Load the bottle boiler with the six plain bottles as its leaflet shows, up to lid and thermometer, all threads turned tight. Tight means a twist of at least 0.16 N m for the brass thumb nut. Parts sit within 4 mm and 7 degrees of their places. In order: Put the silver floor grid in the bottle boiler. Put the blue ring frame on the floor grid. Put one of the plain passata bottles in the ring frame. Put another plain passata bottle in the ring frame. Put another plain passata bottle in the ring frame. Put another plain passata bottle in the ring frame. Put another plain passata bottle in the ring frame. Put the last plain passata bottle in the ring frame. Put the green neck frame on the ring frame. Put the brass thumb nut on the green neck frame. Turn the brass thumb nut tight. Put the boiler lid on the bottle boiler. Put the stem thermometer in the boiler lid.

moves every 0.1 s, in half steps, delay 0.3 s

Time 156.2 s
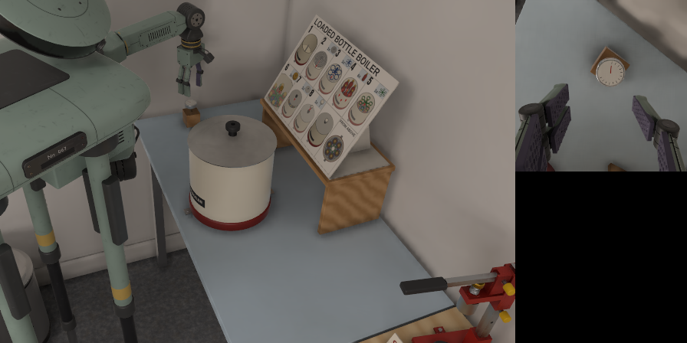C539 R458728645499600499553501585067e394679582

hold
hold
R499512504
R496526509500500500488
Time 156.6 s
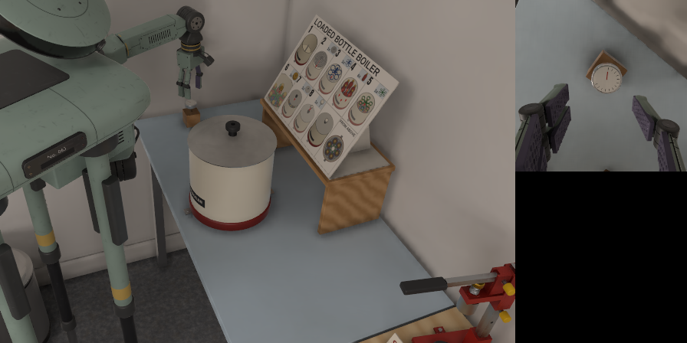C539 R458730646500600500551500586067e394681583

R493548514
R494562516
R495566512
R497560505
R498544500
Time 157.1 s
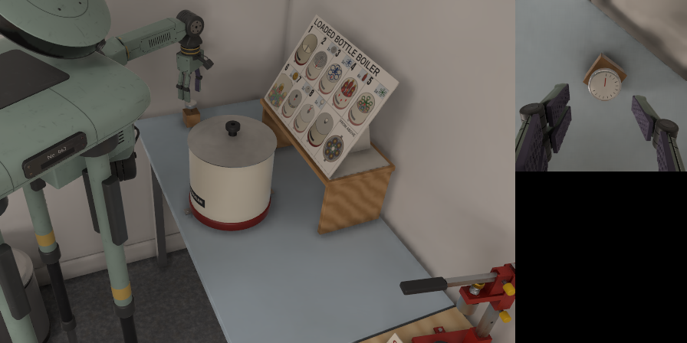C539 R457735647500600500551500586064e394683583

R500530500500500500483
R500514500
R500508500
hold
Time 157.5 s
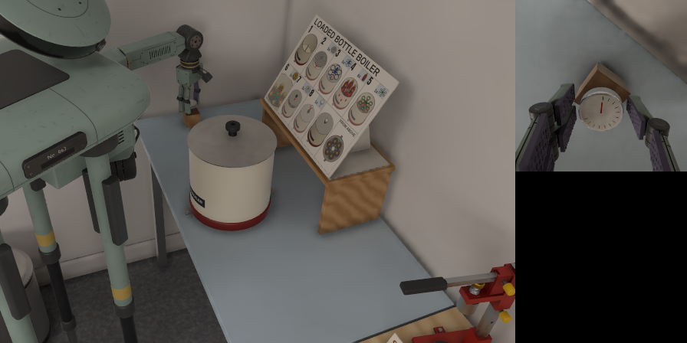C539 R456748649500600500551500586055e394689584

hold
R500486500
R500468500
R500444500
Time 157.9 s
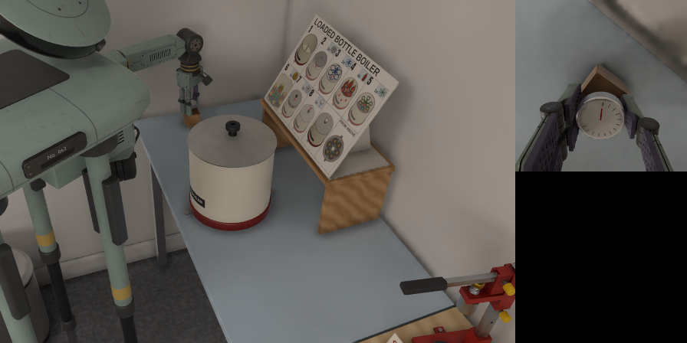C539 R456750649500600500551500586042e394690584

R501430498
R506426490
R509430477
R517428453
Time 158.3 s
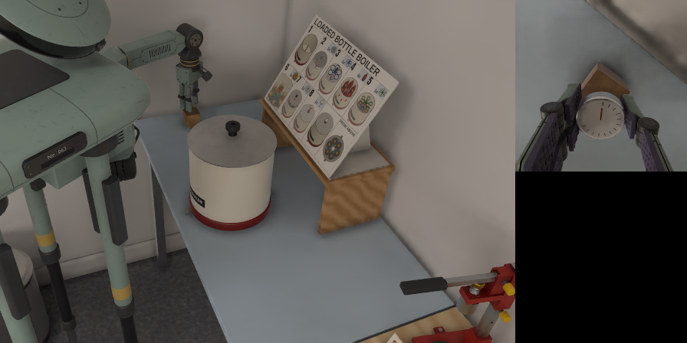C539 R456744649500600500551500586041e394687584

R524426432
R529430419
R532438414
R534442411
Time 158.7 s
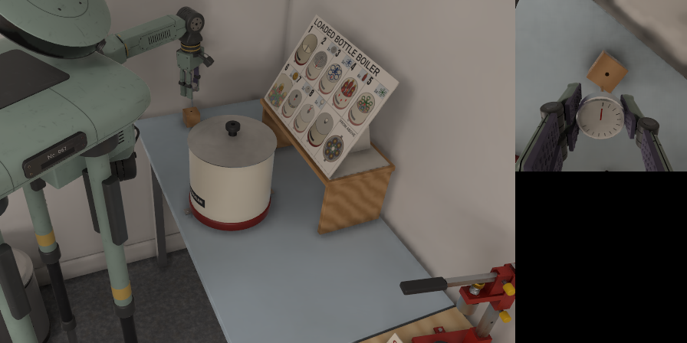C539 R458729644500600500551500586041e393679582

R535442409
R533442409
R534442405
R535444407
